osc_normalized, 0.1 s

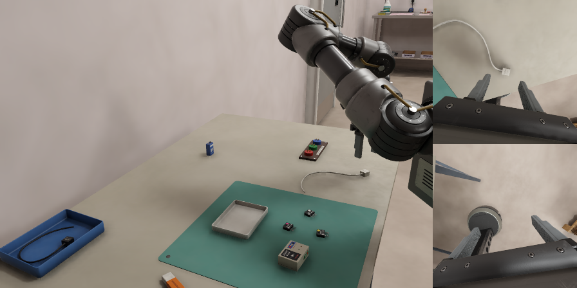R 393 -427 253, 0 0 -100, 0 -100 0, 110. L 391 140 83, 0 0 -100, 35 -94 0, 60. Base. Camera -628 734 576, 92 -12 -38, -15 -99 -4

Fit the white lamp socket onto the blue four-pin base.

[0.000, 0.000, 0.000, 0.000, 0.000, 0.000, -1.00, 0.001, -0.001, -0.022, 0.000, 0.000, 0.007, -0.10, 0.000, 0.000, 0.000]
